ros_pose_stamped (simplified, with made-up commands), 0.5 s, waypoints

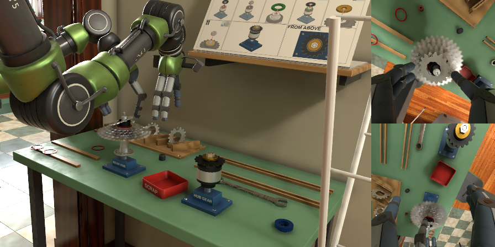R 584 12 200, 0 0 -100, -79 -61 0, 126, tips 0 -75 146, 12 74 147, -12 74 147. L 517 148 167, 0 0 -100, 68 -73 0, 71, tips 0 44 146, 12 -43 146, -12 -44 147. Base. Camera 50 -757 435, 58 76 -28, 80 -60 5
right_pose: {position: {x: 0.5836, y: 0.0121, z: 0.2004}, orientation: {x: 0.898, y: -0.439, z: -0.001, w: 0.001}}
right_gripper: {position: 0.1261}
right_thumb: {thumb_x: 0.0000, thumb_y: -0.0749, thumb_z: 0.1456}
right_index: {index_x: 0.0115, index_y: 0.0737, index_z: 0.1467}
right_middle: {middle_x: -0.0115, middle_y: 0.0737, middle_z: 0.1467}
left_pose: {position: {x: 0.5171, y: 0.1480, z: 0.1671}, orientation: {x: 0.931, y: 0.366, z: 0.000, w: 0.001}}
left_gripper: {position: 0.0710}
left_thumb: {thumb_x: 0.0000, thumb_y: 0.0445, thumb_z: 0.1455}
left_index: {index_x: 0.0115, index_y: -0.0433, index_z: 0.1465}
left_middle: {middle_x: -0.0115, middle_y: -0.0439, middle_z: 0.1465}
base: {forward: 0.0000, left: 0.0000, turn_left: 0.000}

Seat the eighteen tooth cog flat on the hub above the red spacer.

right_pose: {position: {x: 0.5839, y: 0.0121, z: 0.2002}, orientation: {x: 0.898, y: -0.439, z: -0.001, w: 0.001}}
right_index: {index_x: 0.0115, index_y: 0.0736, index_z: 0.1468}
right_middle: {middle_x: -0.0115, middle_y: 0.0736, middle_z: 0.1468}
left_pose: {position: {x: 0.5168, y: 0.1479, z: 0.1593}, orientation: {x: 0.930, y: 0.366, z: 0.000, w: 0.001}}
left_gripper: {position: 0.0639}
left_thumb: {thumb_x: 0.0000, thumb_y: 0.0446, thumb_z: 0.1455}
left_index: {index_x: 0.0115, index_y: -0.0358, index_z: 0.1465}
left_middle: {middle_x: -0.0115, middle_y: -0.0363, middle_z: 0.1465}
base: {forward: 0.0001, left: 0.0001, turn_left: 0.000}
